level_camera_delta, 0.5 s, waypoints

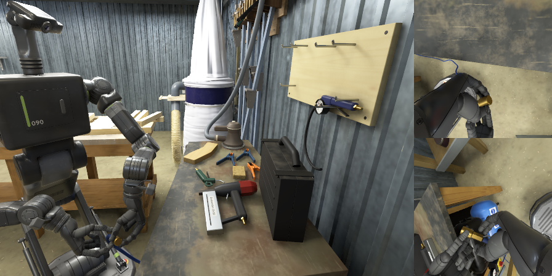R -306 530 561, 93 13 35, 3 91 -42, 31, tips 15 24 124, 24 70 125, 6 70 125, -10 40 66, -22 39 59. L -268 520 540, -56 59 -59, -48 -81 -35, 15, tips 11 -29 124, 25 -57 125, 9 -61 126, -10 -41 57, -21 -38 54. Camera 522, 0 33 94, 100 0 0

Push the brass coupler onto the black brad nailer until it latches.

R511500480496498492499t500500500i500500500m500500501r499500500l501500499 L505502494501469501485t508466486i495517492m497518490r500500499l501500501
